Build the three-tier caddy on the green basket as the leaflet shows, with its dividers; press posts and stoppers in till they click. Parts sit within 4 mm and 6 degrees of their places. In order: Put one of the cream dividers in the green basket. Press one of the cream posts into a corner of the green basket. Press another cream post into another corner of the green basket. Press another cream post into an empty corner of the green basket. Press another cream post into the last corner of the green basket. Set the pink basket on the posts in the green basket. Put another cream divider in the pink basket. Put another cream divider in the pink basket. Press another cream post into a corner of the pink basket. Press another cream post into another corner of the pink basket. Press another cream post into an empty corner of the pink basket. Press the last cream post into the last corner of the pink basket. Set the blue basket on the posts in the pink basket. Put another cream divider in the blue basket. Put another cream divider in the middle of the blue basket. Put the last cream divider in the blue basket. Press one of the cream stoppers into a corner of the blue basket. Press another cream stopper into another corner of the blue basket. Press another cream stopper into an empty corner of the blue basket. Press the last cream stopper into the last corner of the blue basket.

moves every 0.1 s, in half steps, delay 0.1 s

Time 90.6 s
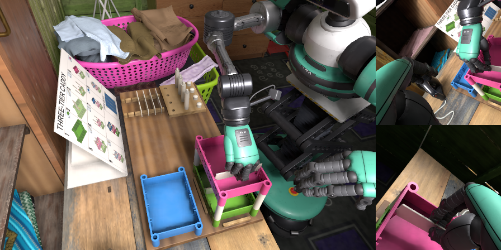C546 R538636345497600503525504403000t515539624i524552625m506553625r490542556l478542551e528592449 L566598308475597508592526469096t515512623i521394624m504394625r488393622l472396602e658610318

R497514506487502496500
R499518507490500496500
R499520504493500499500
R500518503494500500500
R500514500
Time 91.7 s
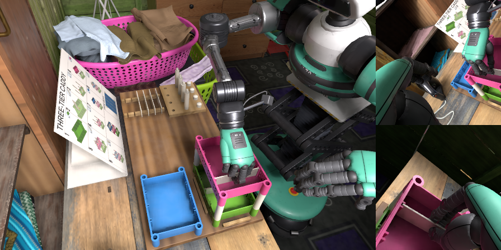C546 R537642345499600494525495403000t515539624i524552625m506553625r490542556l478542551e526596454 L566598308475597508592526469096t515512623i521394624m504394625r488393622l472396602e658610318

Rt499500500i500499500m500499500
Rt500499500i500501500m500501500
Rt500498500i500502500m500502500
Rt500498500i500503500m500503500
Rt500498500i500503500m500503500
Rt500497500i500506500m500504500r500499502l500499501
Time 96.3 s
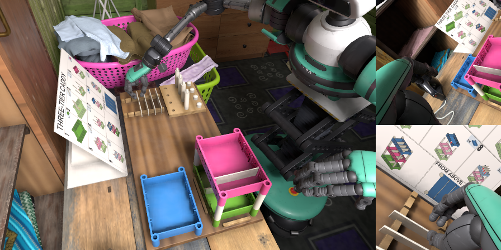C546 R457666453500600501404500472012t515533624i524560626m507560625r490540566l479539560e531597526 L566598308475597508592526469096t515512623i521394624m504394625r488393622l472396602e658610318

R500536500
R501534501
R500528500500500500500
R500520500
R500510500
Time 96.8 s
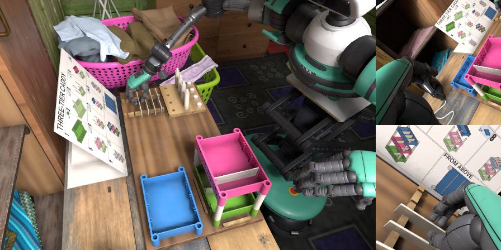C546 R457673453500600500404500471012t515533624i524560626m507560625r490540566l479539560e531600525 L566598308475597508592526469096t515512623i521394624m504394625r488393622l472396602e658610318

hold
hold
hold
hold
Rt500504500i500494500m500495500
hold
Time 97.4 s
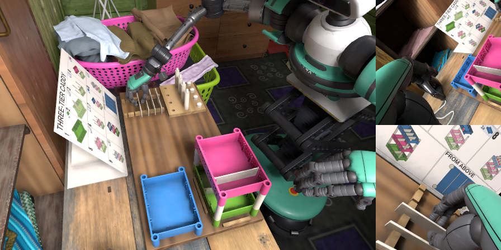C546 R457674453500600500404500471010t515534624i524559626m507559625r490540566l479539560e530600525 L566598308475597508592526469096t515512623i521394624m504394625r488393622l472396602e658610318

Rt500504500i500493499m500495500
Rt500504500i500494499m500495500
Rm500495500
Rt500501499i500499499m500499499
Rt501506498i499497499m499498498r500500498l500500499
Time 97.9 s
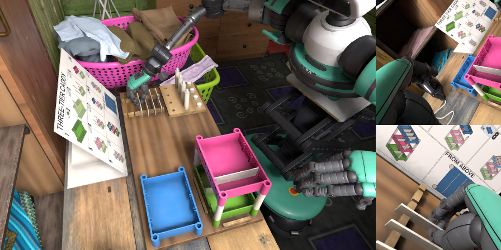C546 R457674453500600500404500471001t515537625i524553626m507553626r490540566l479539560e530600525 L566598308475597508592526469096t515512623i521394624m504394625r488393622l472396602e658610318

Rt501512496i498495498m499496497r500500497l500500497
R500492500t501512496
R500478500t501512496i498493497m500494497r500500497l501500497
R504456496500498500500r500500497
R510434490500494500500r500500497l501501498
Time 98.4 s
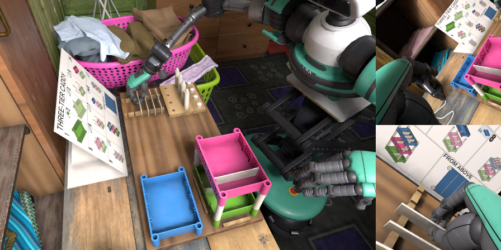C546 R457672453500600500404500471000t515539624i523553625m507553625r490540563l479539556e531600526 L566598308475597508592526469096t515512623i521394624m504394625r488393622l472396602e658610318

R525422474500486500500m499495498r500500497l500500498
R542424454503476500500e499474501
R557432435503468500500r500501497l500500498
R562440427503462500500
R566448425503460500500
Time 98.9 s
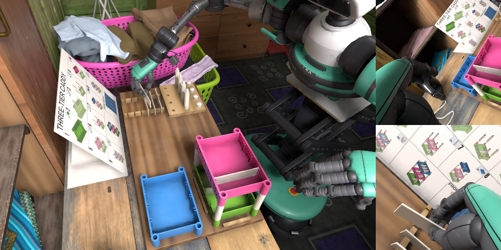C546 R466654443499600501411500454000t515539624i523552625m506553625r491540559l479540553e531595527 L566598308475597508592526469096t515512623i521394624m504394625r488393622l472396602e658610318

R566454425503460500500i499494498r499501498l500501498
R566458425503462500500
R565458424503462500500e481484468
R566460425503460500500r500502499l500501499e481482465
R566462425501460499500e481484462
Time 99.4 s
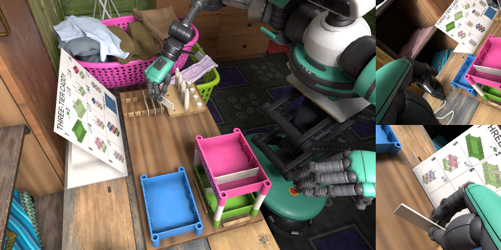C546 R483642423498600503433501426000t515539624i524552625m506553625r490541556l478541551e528592521 L566598308475597508592526469096t515512623i521394624m504394625r488393622l472396602e658610318

R566464425501462499500e479486455
R566466425503462500500e479486449
R565466424503460500500e481486445
R565466424501460499500
R565468427501462499500
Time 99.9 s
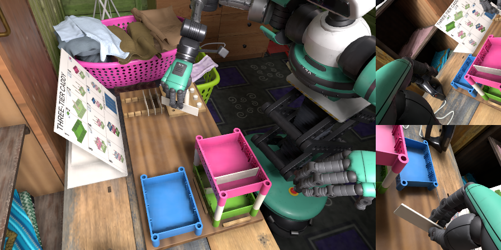C546 R500633403497600505463503407000t515539624i524552625m506553625r490543556l478542550e522588509 L566598308475597508592526469096t515512623i521394624m504394625r488393622l472396602e658610318

R565470427501462501500
R566472425501462501500
R566474425503460500500e493484427
R566478425503460500500
R565482427501462501500
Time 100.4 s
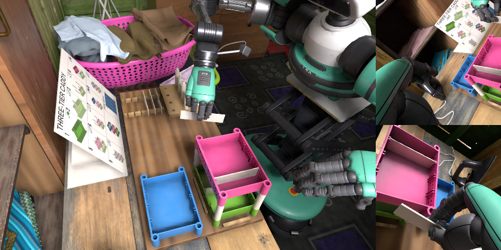C546 R519625382494600506501506400000t515539624i524552625m506553625r490543556l478542550e519584487 L566598308475597508592526469096t515512623i521394624m504394625r488393622l472396602e658610318

R562494432500464500500
R554504438500468500500
R540514455501476499500
R524520476500488500500
R508516491
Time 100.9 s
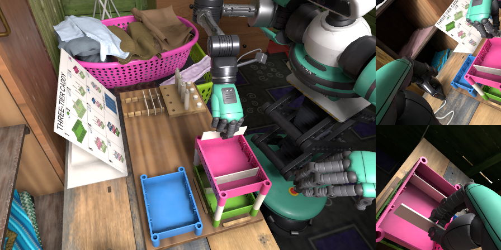C546 R530626369493600506525507403000t515539624i524552625m506553625r490543556l478542550e520586472 L566598308475597508592526469096t515512623i521394624m504394625r488393622l472396602e658610318

R501508499
hold
hold
R501500501500498500500
Re500492500
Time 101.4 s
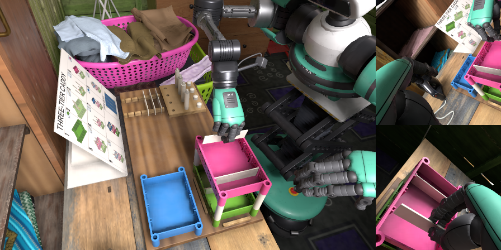C546 R531628368492600505525507404000t515539624i524552625m506553625r490543556l478542550e520587471 L566598308475597508592526469096t515512623i521394624m504394625r488393622l472396602e658610318

R500498500
hold
hold
R503506494500504500500
R504514490500508500500i498493497
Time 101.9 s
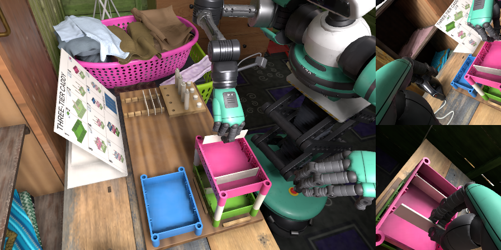C546 R531628368493600505525507403000t515539624i524552625m506553625r490543556l478542550e520586471 L566598308475597508592526469096t515512623i521394624m504394625r488393622l472396602e658610318

R504516490501506501500
R503514494
R504512496
R506510497
R503508497500498497500
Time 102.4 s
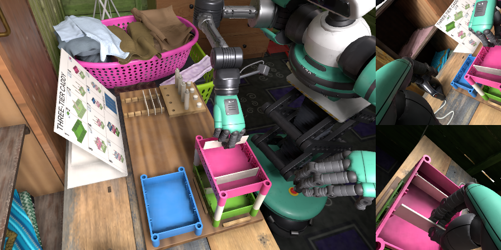C546 R532632366492600506522508403000t515539624i524552625m506553625r490543556l478542550e521587469 L566598308475597508592526469096t515512623i521394624m504394625r488393622l472396602e658610318

R499508499500496494500
R496512499498496490500
R496516501496498490500
R496512501496500493500
hold
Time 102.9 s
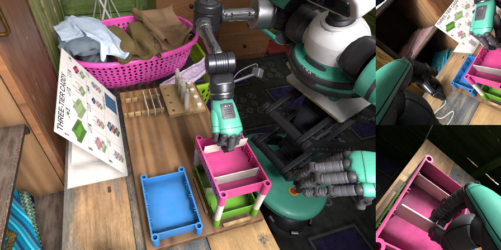C546 R531636366499600504525504403000t515539624i524552625m506553625r490543556l478542550e520591470 L566598308475597508592526469096t515512623i521394624m504394625r488393622l472396602e658610318

R500498500
hold
hold
R500504503494500497500
R500508506487500496500
R500514508486500495500
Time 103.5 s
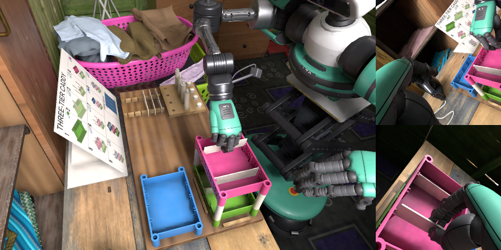C546 R531636366500600502525502403000t515539624i524552625m506553625r490543556l478542550e520592471 L566598308475597508592526469096t515512623i521394624m504394625r488393622l472396602e658610318

R500518506490500496500
R500520503491500497500
R500518503
R500514503
R500512500
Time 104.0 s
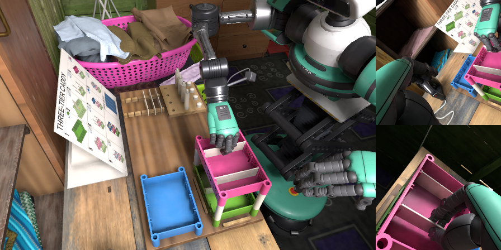C546 R531641367502600493525493403000t515539624i524552625m506553625r490543556l478542550e519597476 L566598308475597508592526469096t515512623i521394624m504394625r488393622l472396602e658610318

hold
R500502500
hold
hold
Rt501506498i499497499m500497499
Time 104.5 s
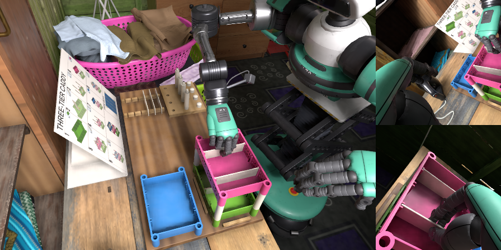C546 R531642367502600493525493403000t515539624i524552625m506553625r490543556l478542550e519598476 L566598308475597508592526469096t515512623i521394624m504394625r488393622l472396602e658610318

Rt500499500i500499500m500499500
Ri500501500m500501500
Rt500499500i500502500m500502500
Rt500498500i500503500m500503500
Rt500497500i500503500m500503500
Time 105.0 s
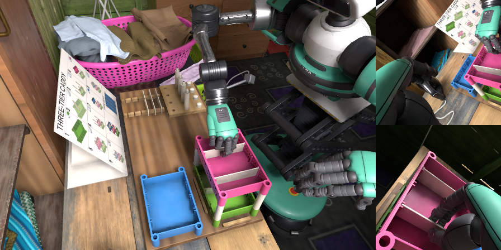C546 R531642367502600493525493403002t515537624i524554625m506555625r490543556l478542550e519598476 L566598308475597508592526469096t515512623i521394624m504394625r488393622l472396602e658610318

Rt500491500i500510500m500509500r500498504l500499503
Rt500489500i500513500m500512500r500499504
Rt500492500r500498507l501498506
Rl501499503
Rr500500504
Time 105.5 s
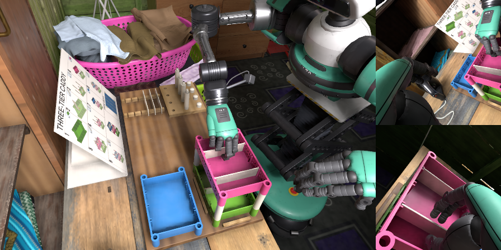C546 R531642367502600493525493403027t515526624i524568625m506568625r490541563l479540556e519598476 L566598308475597508592526469096t515512623i521394624m504394625r488393622l472396602e658610318

Rr500500502l500500502
R501492501r500500502
R501478501
R500456500r500500501l500500502e499476501
R500434503e499464501
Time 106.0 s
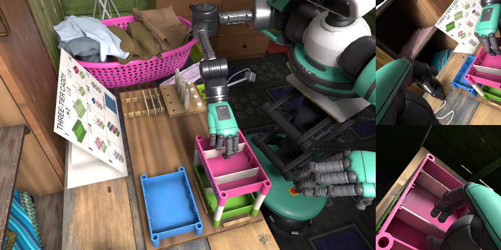C546 R531639367502600493525493403028t515525624i524568625m506568626r490541565l478540558e519597476 L566598308475597508592526469096t515512623i521394624m504394625r488393622l472396602e658610318

R493430524500502500500
R484442557500506500500
R473464585503510500500
R468482602503512500500e502492596
R465496608504512499500e509496606
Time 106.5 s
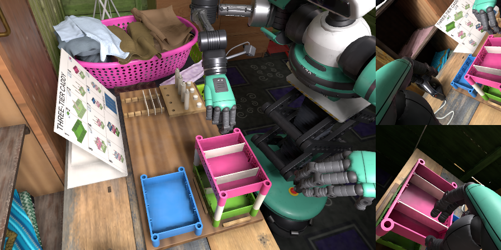C546 R527625382501600494519494402028t515525624i524568625m506568626r490541566l478540559e519590491 L566598308475597508592526469096t515512623i521394624m504394625r488393622l472396602e658611318

R467508610504512499500e518502606
R467514610504510499500e525508601
R468516611504510501500e533508601
R467520610504512501500e540508597
R467520610504512499500e547506592
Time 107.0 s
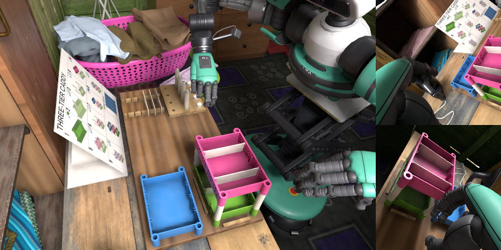C546 R518628410500600496508496400028t515525624i524568625m506568626r490541566l478540559e526592518 L566598308475597508592526469096t515512623i521394624m504394625r488393622l472396602e658610318

R467524610504512499500
R465526608504510501500
R467532607504510501500
R469538604504510499500
R472544592504510499500
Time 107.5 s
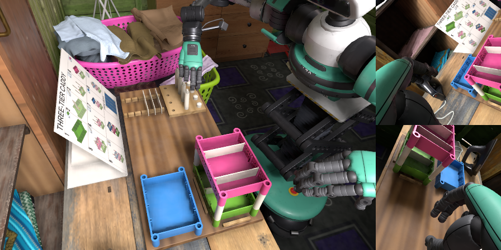C546 R510635435500600498499498400028t515525624i524568625m506568626r490541566l478540559e538593536 L566598308475597508592526469096t515512623i521394624m504394625r488393622l472396602e658611318

R477550575503508500500
R484548551503506500500
R492538526
R497522509
R500510503
